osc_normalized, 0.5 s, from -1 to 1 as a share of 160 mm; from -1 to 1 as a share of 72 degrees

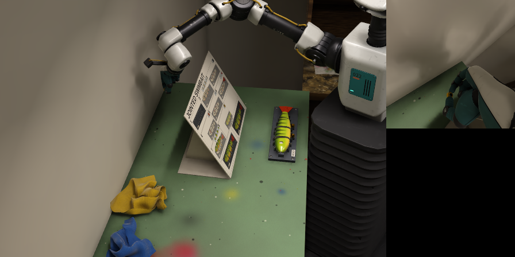R 391 -629 176, 13 -4 -99, -57 -82 -4, 2, tips 18 34 106, 19 57 108, 7 44 66, -10 41 59, -21 40 53. Base. Camera 1463 482 1226, -57 -53 -63, -64 76 -5

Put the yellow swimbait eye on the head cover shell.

[-0.006, 0.413, 0.559, 0.059, -0.083, -0.236, 0.99, 0.000, 0.000, 0.000, 0.000, 0.000, 0.000, 0.000, 0.000, 0.000, 0.000, 0.000, 0.000, 0.000, 0.000, 0.000, 0.000, 0.000, 0.000]
